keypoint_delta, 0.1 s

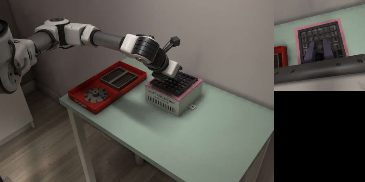R 104 572 819, 44 77 47, 75 -3 -66, 20. Base. Camera 674, -3 61 79, 100 5 0

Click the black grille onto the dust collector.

R499503502516499486485501513 B500500500
